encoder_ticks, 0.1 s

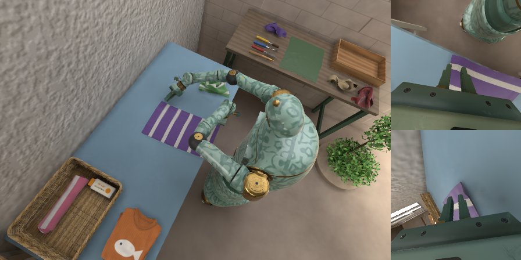R joints 83 26 -100 43 -38 42 -2, 712 -154 46, 43 69 -58, -31 -49 -81, 13. L joints 90 -13 -99 94 -130 94 -91, 318 -154 73, 0 -9 -100, -17 98 -9, 22. Torso joints 276. Base. Camera 335 495 1148, 8 -43 -90, -90 -42 12
2987,2342,912,2537,1619,2528,2022,13,3073,1905,917,3113,566,3120,1015,22,276,0,0,2048

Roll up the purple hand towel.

2987,2344,912,2540,1619,2529,2022,13,3073,1904,917,3111,567,3121,1014,22,276,0,0,2048
